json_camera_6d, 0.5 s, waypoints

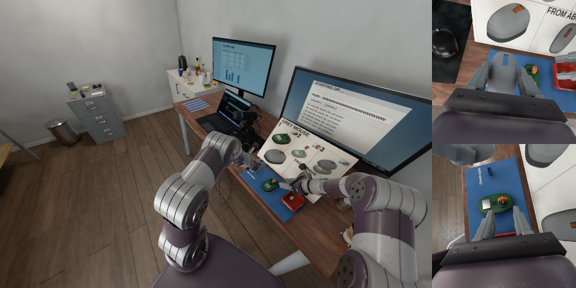R 369 209 769, -36 17 92, 85 -36 40, 40. L 240 113 829, 62 22 75, 54 57 -62, 61. Base. Camera 757, 0 -73 -68
{"right": {"position": [0.369, 0.209, 0.769], "rotation": [-0.393, -0.920, 0.012, 0.847, -0.356, 0.396], "gripper": 0.040}, "left": {"position": [0.240, 0.113, 0.829], "rotation": [0.566, -0.790, -0.236, 0.541, 0.572, -0.617], "gripper": 0.061}, "base": [0.000, 0.000, 0.000]}

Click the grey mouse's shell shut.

{"right": {"position": [0.409, 0.245, 0.719], "rotation": [-0.387, -0.922, 0.017, 0.851, -0.350, 0.393], "gripper": 0.040}, "left": {"position": [0.304, 0.180, 0.799], "rotation": [0.555, -0.791, -0.259, 0.531, 0.576, -0.621], "gripper": 0.055}, "base": [0.000, 0.000, 0.000]}
